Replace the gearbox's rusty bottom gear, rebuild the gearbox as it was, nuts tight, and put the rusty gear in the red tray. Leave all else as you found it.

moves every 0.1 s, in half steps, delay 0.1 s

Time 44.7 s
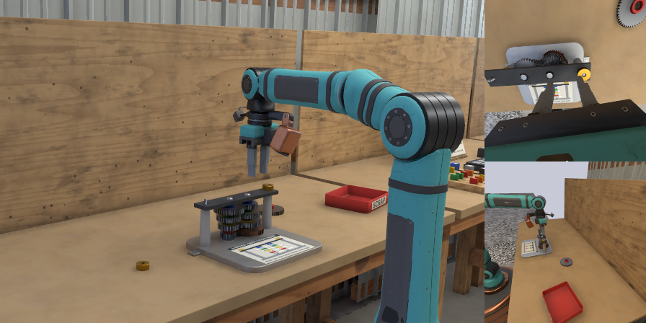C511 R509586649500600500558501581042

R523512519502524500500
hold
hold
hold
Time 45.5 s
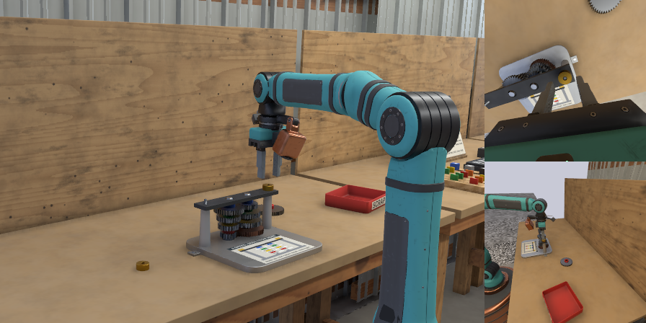C511 R517589657500600500578500562042

R500520498
R502528498
R502530498
R502528498
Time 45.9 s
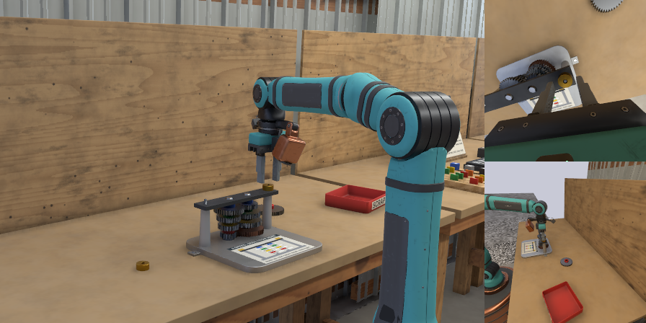C511 R517593657500600500578500562042

R500520498
R502514498
R502506498
R502502498
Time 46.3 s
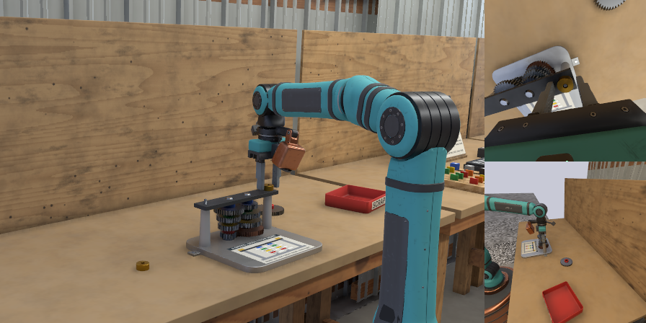C511 R517597657500600500578500562042

hold
R500498498500500500460
R500498498500500500460
R500498498500500500471
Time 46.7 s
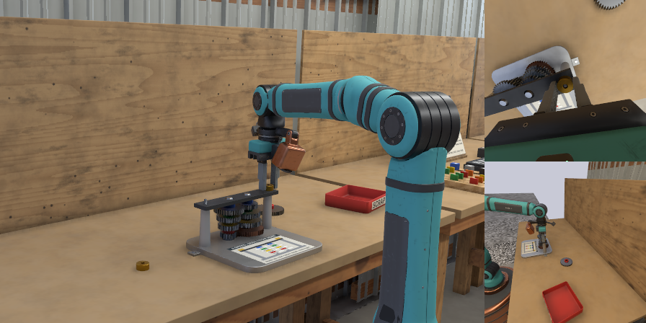C511 R517597657500600500578500562029

hold
R500498498500482500500
R500498498500440500500
R500498498500398500500
R500498498500374500500
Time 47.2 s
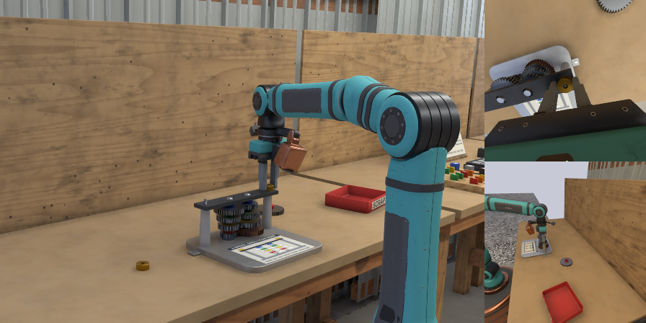C511 R517597657500600500570500571029

R500498498500368500500
R500498498500366500500
R500498498500366500500
R500498498500366500500
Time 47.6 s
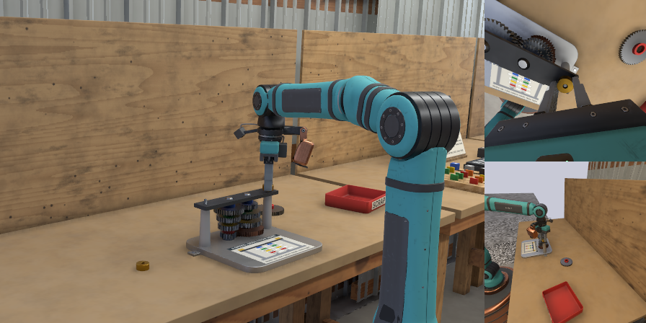C511 R517597657500600500497500600029

R500498498500368500500
R500498498500368500500
R500498498500366500500
R500498498500366500500
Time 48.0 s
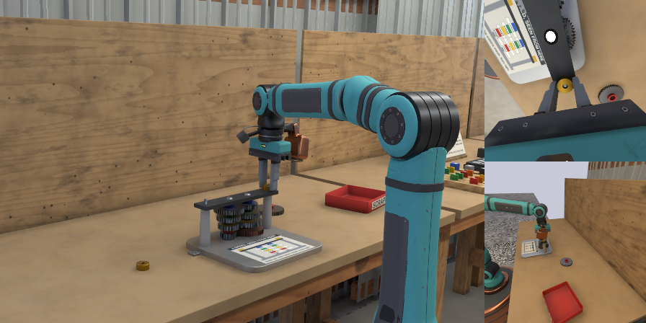C511 R517597657500600500424500565029

R500498498500366500500
R502498498500368500500
R502498498500368500500
R502498498500366500500
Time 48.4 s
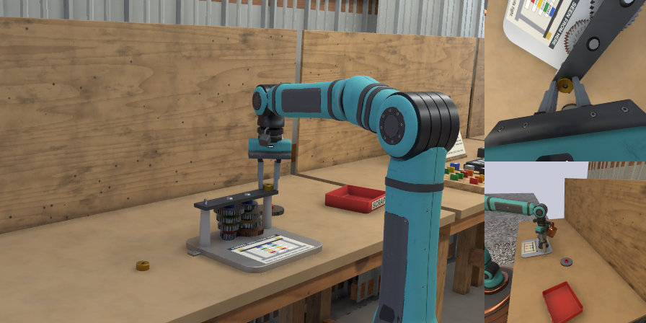C511 R517597657500600500401500487029

R502498498500368500500
R502498498500368500500
R502498498500368500500
R502498498500368500500
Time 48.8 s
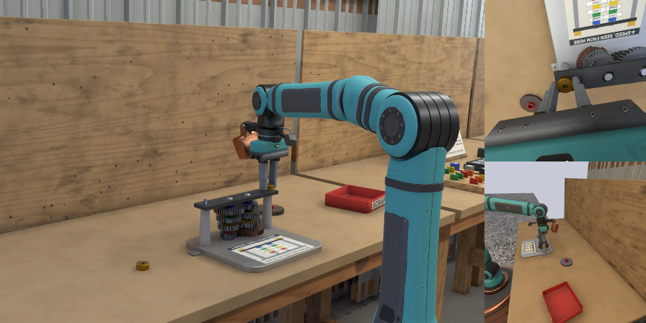C511 R517597657500600500443500418029

R502498498500368500500
R502498498500368500500
R502498498500368500500
R502498498500368500500
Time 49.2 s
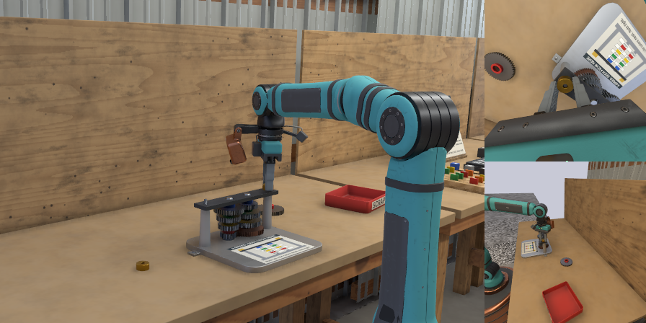C511 R517597657500600500523500403029

R502498498500368500500
R502498498500368500500
R502498498500368500500
R502498498500368500500
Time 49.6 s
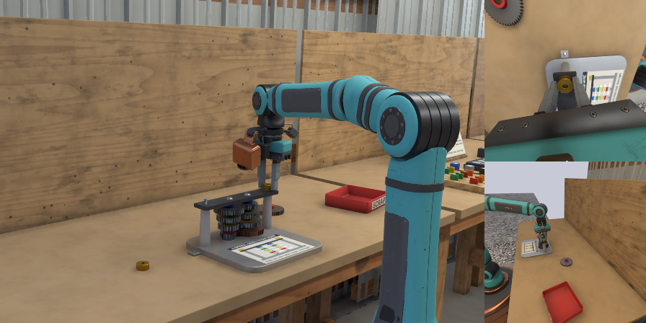C511 R517597657500600500588500452029

R502498498500384500500
R502498498500426500500
hold
hold
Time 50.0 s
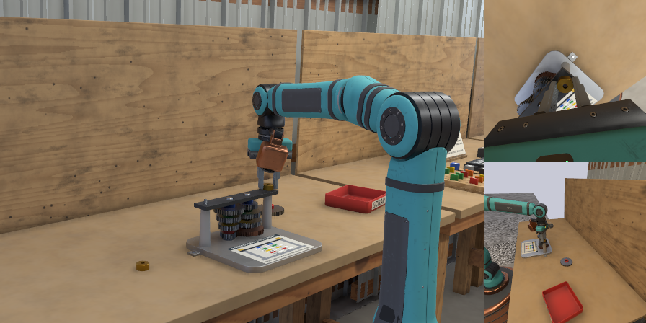C511 R517597657500600500599500517029

hold
R500498498500500500510
R500498498500500500509
hold
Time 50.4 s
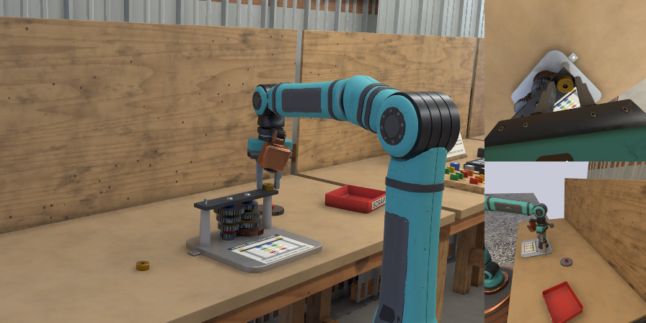C511 R517597657500600500597500524037

R502498500
R502498500500504500500
R502498500500538500500
R502498498500582500500
R502498498500618500500
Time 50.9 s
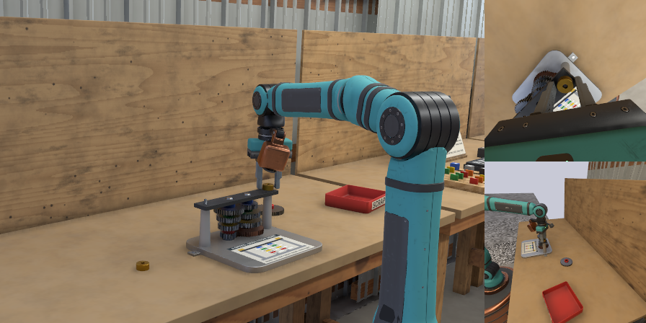C511 R517597657500600500598500522038

R502498498500630500500
R500500498500632500500
R500500498500632500500
R500498498500634500500
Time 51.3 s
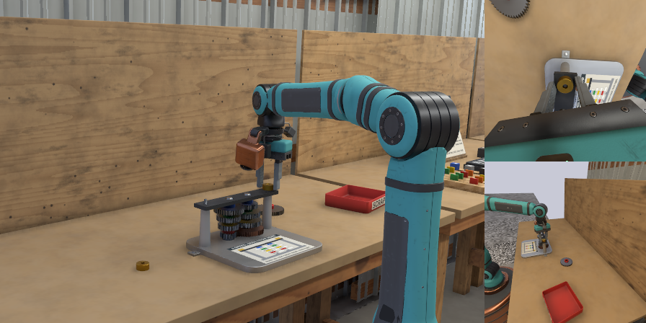C511 R517597657500600500583500444038

R502498498502634500500
R502498498502632500500
R502498498502632500500
R502498498500632502500
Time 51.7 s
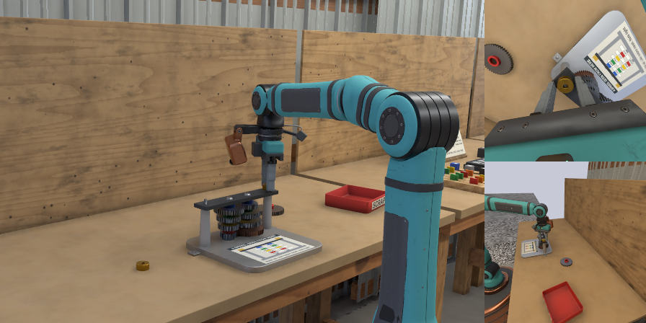C511 R517597657501600500524500403038

R502498498500632502500
R502498498500632500500
R500498498502632500500
R500498498502632500500
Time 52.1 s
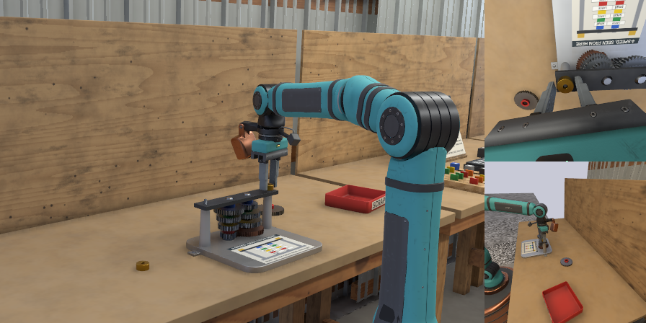C511 R517597657500600500436499423038

R500498498502632500500
R502498498500632500500
R502500500500632500500
R502500498500632500500
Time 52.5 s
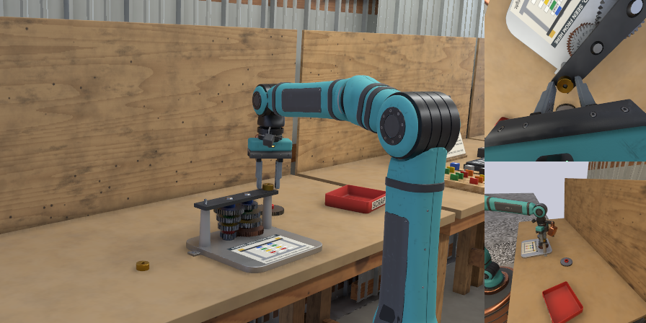C511 R517597657500600500400500496038

R500498498500630500500
R500498498500596500500
R500498498500550500500
hold
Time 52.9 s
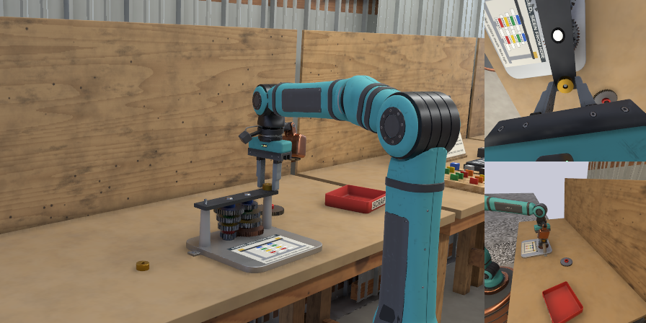C511 R517597657500600500427500568038

R502498498500500500462
hold
hold
hold
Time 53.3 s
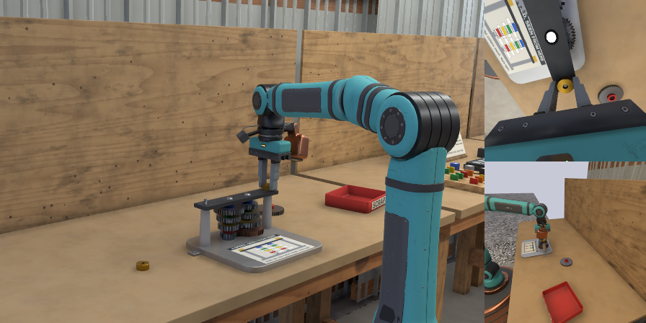C511 R517597657500600500431500572029

R502498498500496500500
R502498498500462500500
R502498498500418500500
R502498498500382500500
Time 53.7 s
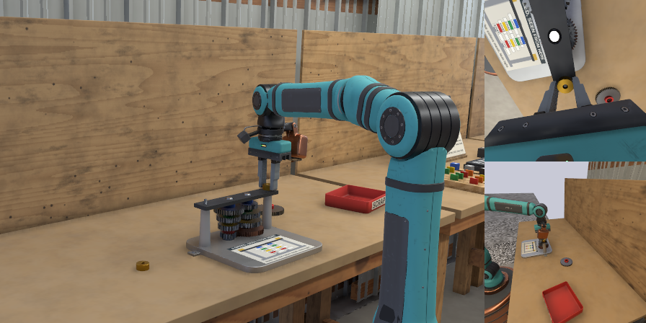C511 R517597657500600500427500568029

R502498498500370500500
R502498500500368500500
R502498500500368500500
R502498500500368500500
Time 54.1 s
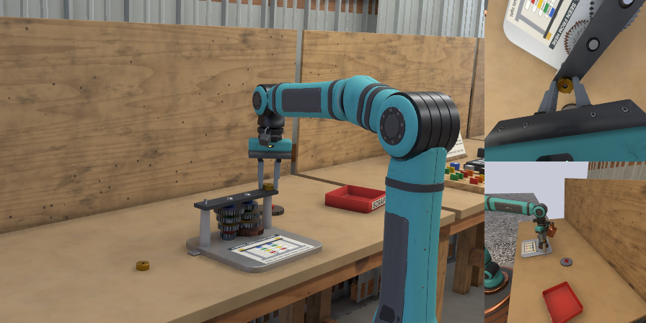C511 R517597657500600500401500487029

R500498498500368500500
R500498498500368500500
R500498498500368500500
R500498498500368500500
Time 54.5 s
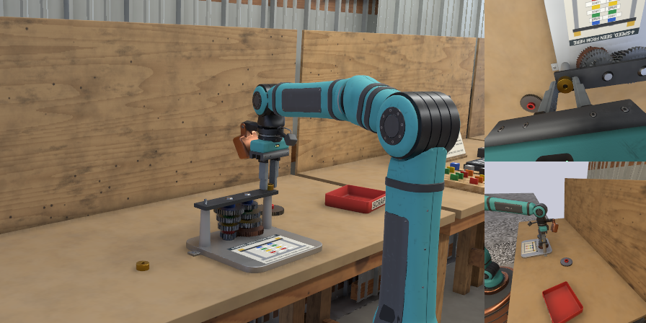C511 R517597657500600500443500418029

R500498498500366500500
R500498498500366500500
R500498498500368500500
R500498498500368500500
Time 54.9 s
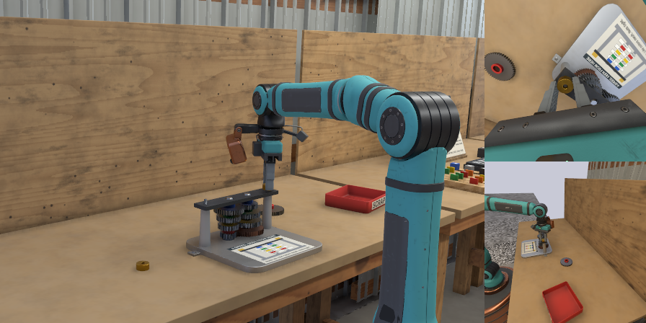C511 R517597657500600500523500403029

R500498498500368500500
R500498498500368500500
R500498498500368500500
R500498498500368500500
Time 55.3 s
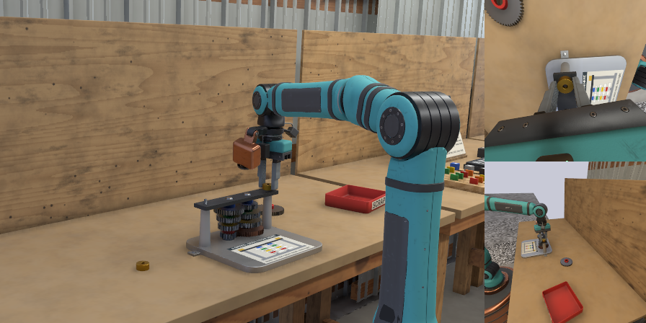C511 R517597657500600500587500452029

R500498498500370500500
R502498498500404500500
R502498498500450500500
hold
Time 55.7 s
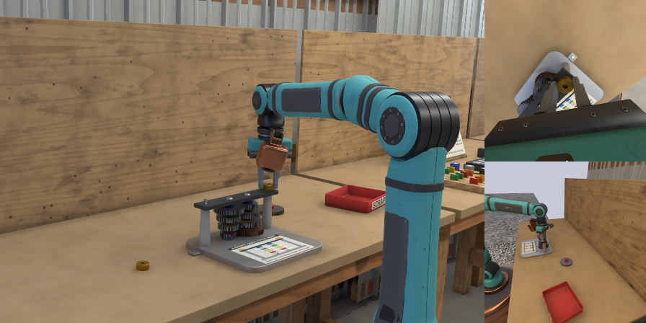C511 R517597657500600500598500521029

hold
hold
R502498498500500500510
R502498498500500500509
hold
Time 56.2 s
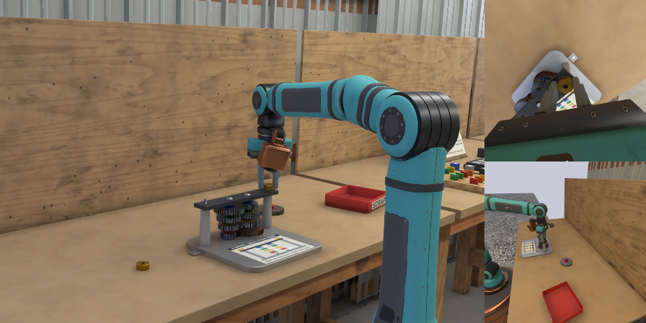C511 R517597657500600500597500523035

R500498498
R500498498500518500500
R500498498500560500500
R502498498500602500500
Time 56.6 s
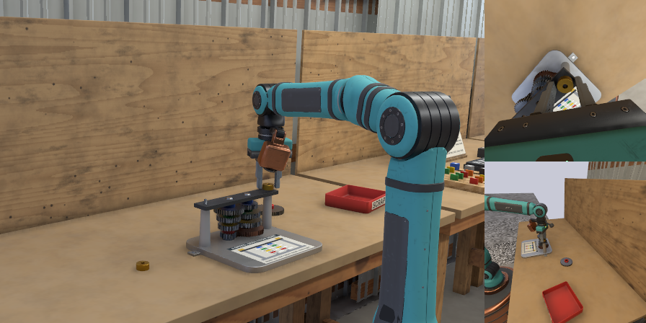C511 R517597657500600500598500521038

R502500498500626500500
R502500498500632500500
R502498498500632500500
R502498498500632500500
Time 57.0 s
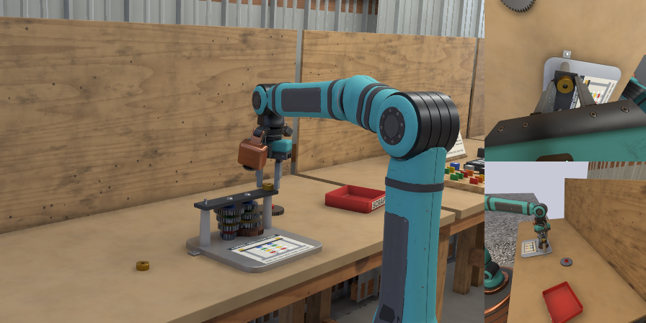C511 R517597657500600500588500453038

R502498498502632502500
R500498498502632500500
R500498498502632500500
R500498498500632500500
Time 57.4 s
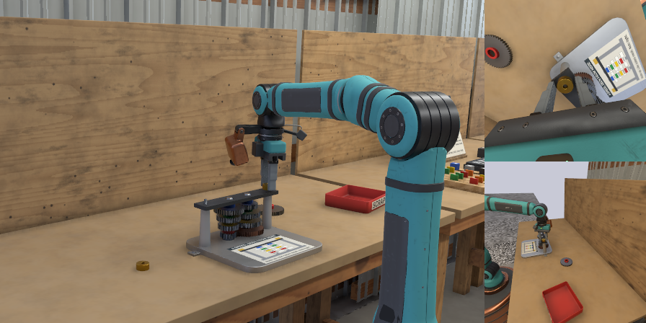C511 R517597657500600500524500403038

R502498498500632502500
R502498498500632502500
R502498498502632500500
R500500498500632500500
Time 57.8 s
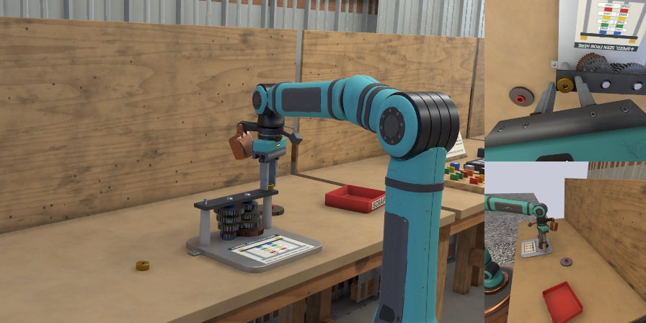C511 R517597657500600500453500412038

R500498498500632500500
R502498500500634500500
R502498498500634498500
R502498498500632498500
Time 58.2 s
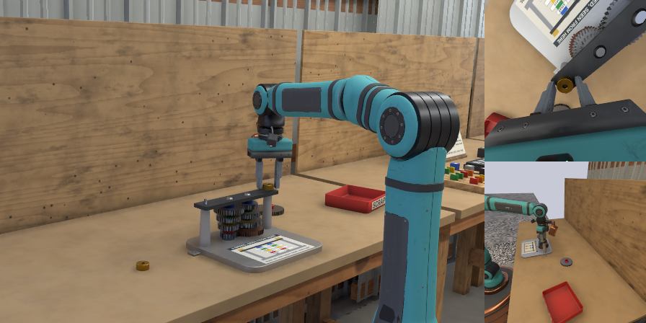C511 R517597657500600500401500486038

R500500498500632500500
R500498498502614500500
R500498498502572500500
hold
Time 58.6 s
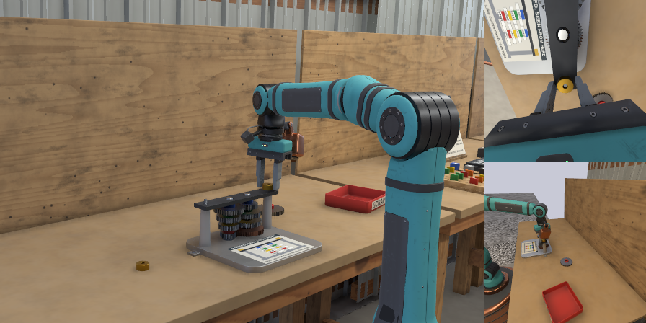C511 R517597657500600500422500563038

R502500500500506500500
R502500500500500500462
hold
hold
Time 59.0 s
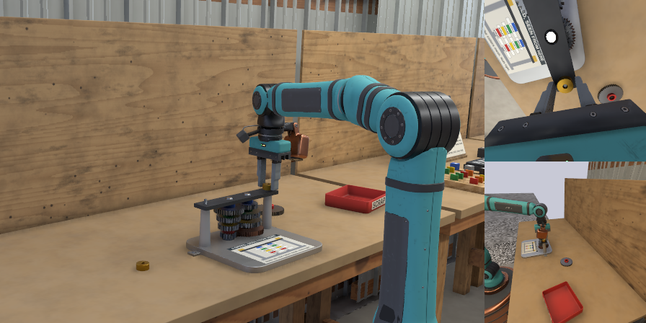C511 R517597657500600500431500572034

hold
R500498498500482500500
R500498498500440500500
R502498498500398500500
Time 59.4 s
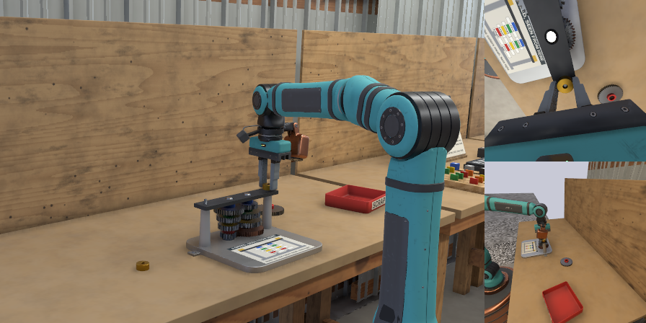C511 R517597657500600500429500571029

R502498498500374500500
R502498498500368500500
R502498498500368500500
R502498498500368500500
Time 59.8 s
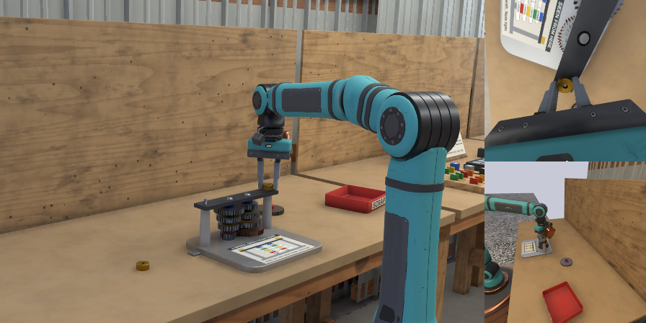C511 R517597657500600500400500508029

R502498498500368500500
R502498498500368500500
R502498498500368500500
R502498498500366500500
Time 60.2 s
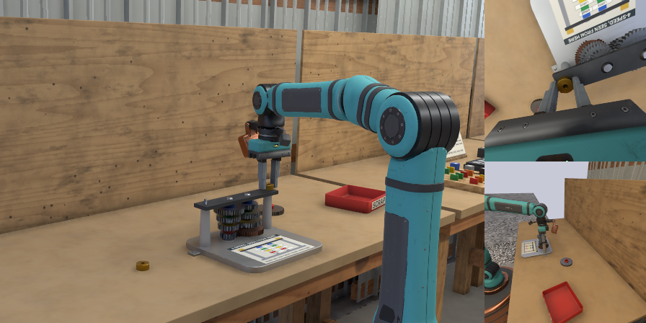C511 R517597657500600500427500432029

R502498498500366500500
R502498498500368500500
R502498498500368500500
R502498498500368500500
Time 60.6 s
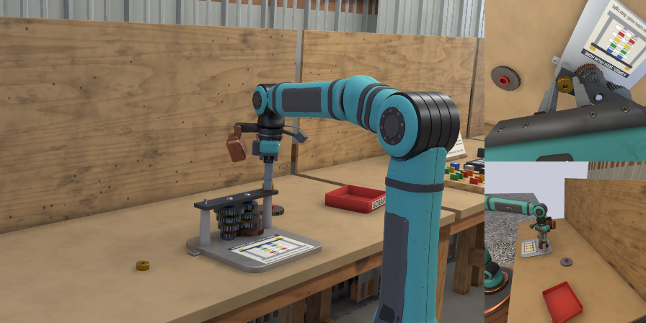C511 R517597657500600500502500400029

R502498498500368500500
R502498498500368500500
R502496498500368500500
R502496498500368500500
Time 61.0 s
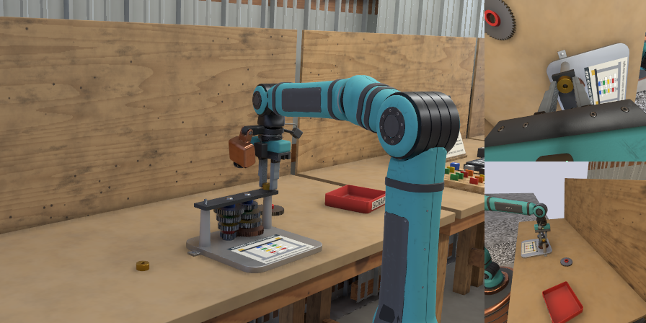C511 R517597657500600500576500434029

R502496498500368500500
R502496498500384500500
R502498498500426500500
hold
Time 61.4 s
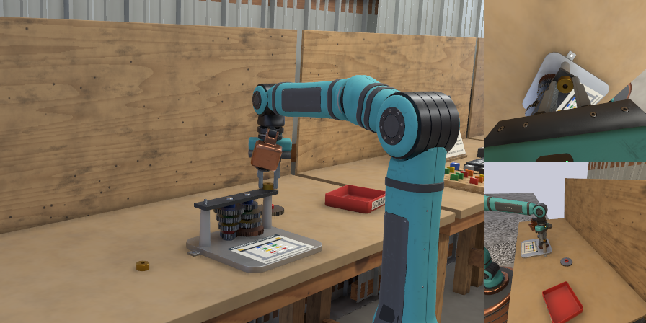C511 R517597657500600500600500510029

hold
hold
R502498498500500500510
R502498498500500500509
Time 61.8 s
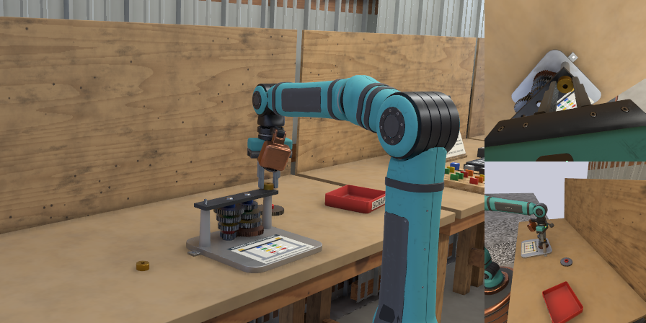C511 R517597657500600500597500523029

hold
R500498498
R500498498500504500500
R500498498500538500500
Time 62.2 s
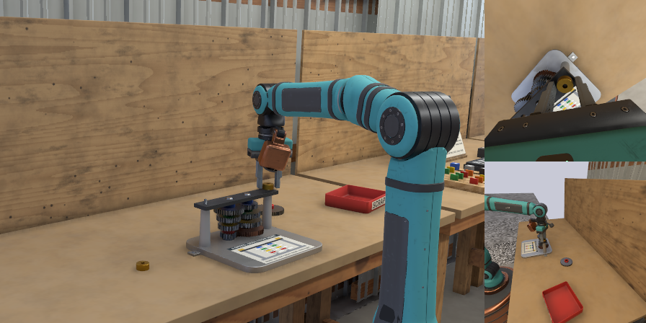C511 R517597657500600500597500523038

R502498500500582500500
R502498500500616500500
R502498498500628500500
R500498498502630500500
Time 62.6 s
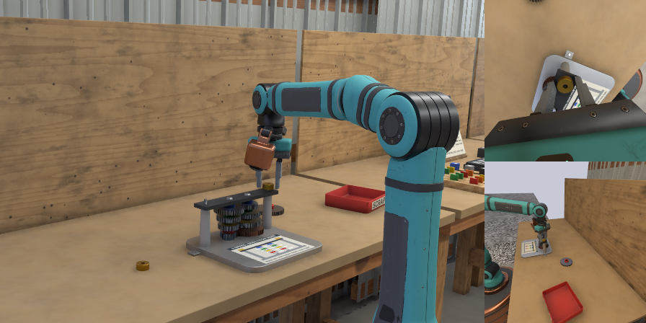C511 R517597657500600500596500473038

R500498498502630500500
R502498498500630500500
R502500498500630502500
R502500498500630502500
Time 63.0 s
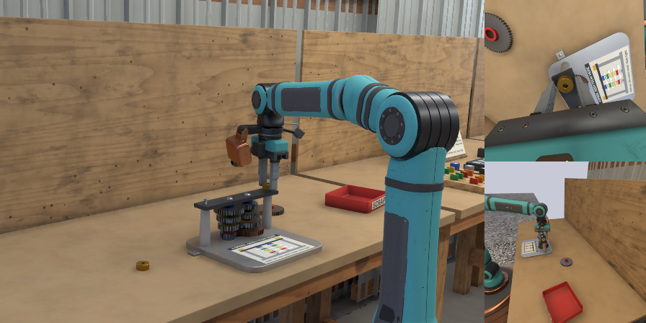C511 R517597657500600500546499411038

R502498498502630500500
R502498498500630500500
R500498498500630500500
R500498498500630500500
